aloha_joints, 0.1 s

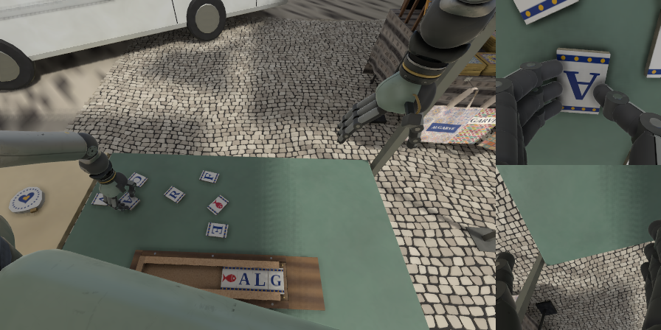R joints 132 28 -123 101 -72 33 67, 532 -174 453, 0 0 -100, 0 100 0, 126, tips 0 -75 145, 23 74 147, 0 74 147, -23 74 147. L joints 75 67 -125 71 -43 8 -96, 415 581 31, -2 0 -100, 96 -28 -2, 30, tips 0 24 145, 23 -24 146, 0 -24 147, -23 -24 147. Torso joints 911. Base. Head 14 53. Camera 127 20 809, 58 14 -80, 24 -97 0
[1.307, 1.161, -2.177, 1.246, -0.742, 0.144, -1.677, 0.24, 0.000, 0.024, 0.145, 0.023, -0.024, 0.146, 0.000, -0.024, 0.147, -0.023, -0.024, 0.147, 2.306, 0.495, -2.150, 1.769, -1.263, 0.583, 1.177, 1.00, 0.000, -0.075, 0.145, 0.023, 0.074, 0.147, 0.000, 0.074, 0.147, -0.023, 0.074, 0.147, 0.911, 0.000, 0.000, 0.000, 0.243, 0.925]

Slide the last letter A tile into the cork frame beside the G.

[1.324, 1.174, -2.175, 1.264, -0.758, 0.137, -1.680, 0.12, 0.000, 0.008, 0.139, 0.023, -0.016, 0.144, 0.000, -0.015, 0.144, -0.023, -0.015, 0.144, 2.306, 0.495, -2.149, 1.769, -1.263, 0.583, 1.177, 1.00, 0.000, -0.075, 0.145, 0.023, 0.074, 0.147, 0.000, 0.074, 0.147, -0.023, 0.074, 0.147, 0.911, 0.000, 0.000, 0.000, 0.241, 0.925]
